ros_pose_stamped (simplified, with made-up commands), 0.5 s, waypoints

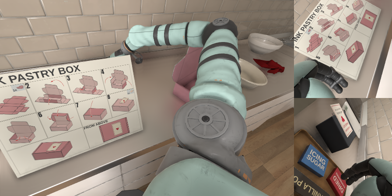R 519 -476 112, 19 -22 -96, 75 66 0, 70, tips 13 -2 104, 18 81 106, 3 81 105. L 348 165 183, 0 0 -100, -50 87 0, 42, tips 12 -12 105, 17 -67 105, 3 -67 105. Base. Head -55 42. Camera 96 -70 499, 35 -61 -71, -82 -57 9
right_pose: {position: {x: 0.5189, y: -0.4759, z: 0.1116}, orientation: {x: 0.405, y: 0.902, z: -0.063, w: 0.135}}
right_gripper: {position: 0.0700}
right_thumb: {thumb_x: 0.0127, thumb_y: -0.0019, thumb_z: 0.1044}
right_index: {index_x: 0.0177, index_y: 0.0806, index_z: 0.1056}
right_middle: {middle_x: 0.0034, middle_y: 0.0807, middle_z: 0.1053}
left_pose: {position: {x: 0.3482, y: 0.1654, z: 0.1830}, orientation: {x: 0.259, y: -0.966, z: 0.002, w: 0.000}}
left_gripper: {position: 0.0420}
left_thumb: {thumb_x: 0.0122, thumb_y: -0.0121, thumb_z: 0.1045}
left_index: {index_x: 0.0173, index_y: -0.0668, index_z: 0.1053}
left_middle: {middle_x: 0.0032, middle_y: -0.0666, middle_z: 0.1054}
base: {forward: 0.0000, left: 0.0000, turn_left: 0.000}
head: {pan: -0.962, tilt: 0.732}

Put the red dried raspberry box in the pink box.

right_pose: {position: {x: 0.6472, y: -0.4340, z: 0.0714}, orientation: {x: 0.409, y: 0.899, z: -0.064, w: 0.143}}
right_gripper: {position: 0.0698}
right_thumb: {thumb_x: 0.0127, thumb_y: -0.0016, thumb_z: 0.1044}
right_index: {index_x: 0.0177, index_y: 0.0800, index_z: 0.1055}
right_middle: {middle_x: 0.0033, middle_y: 0.0800, middle_z: 0.1053}
left_pose: {position: {x: 0.3481, y: 0.1658, z: 0.1829}, orientation: {x: 0.259, y: -0.966, z: 0.003, w: 0.001}}
left_gripper: {position: 0.0423}
left_thumb: {thumb_x: 0.0124, thumb_y: -0.0119, thumb_z: 0.1045}
left_index: {index_x: 0.0173, index_y: -0.0670, index_z: 0.1053}
left_middle: {middle_x: 0.0032, middle_y: -0.0668, middle_z: 0.1055}
base: {forward: 0.0001, left: 0.0000, turn_left: 0.000}
